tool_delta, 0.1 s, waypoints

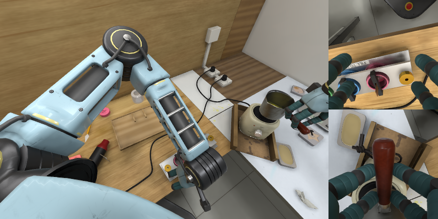R 457 392 263, 0 100 -1, -100 0 -6, 14, tips 19 -14 129, 19 16 131, -19 14 131, -19 -12 130. L 74 523 113, -5 99 13, -95 -1 -30, 70, tips 19 43 131, 19 -43 131, -19 -43 131, -19 43 131. Base. Head 26 51. Camera 628, 0 78 62, 100 0 0

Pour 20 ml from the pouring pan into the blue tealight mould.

R499500497500499499486t500525487i500461473m500461473r500536476 L500500500500500499501t500500500i500500500m500499500r500500500 B500500500 E497499
